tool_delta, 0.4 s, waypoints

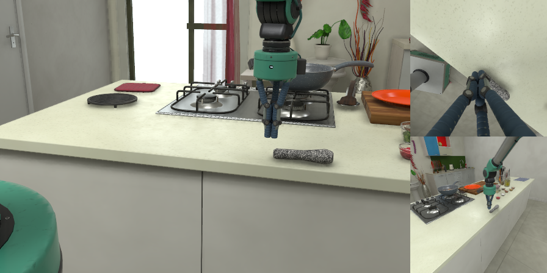R 166 302 980, 0 100 0, 33 0 94, 3. Camera 366, 0 30 95, 100 -1 0

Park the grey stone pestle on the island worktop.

R421510500500501502580
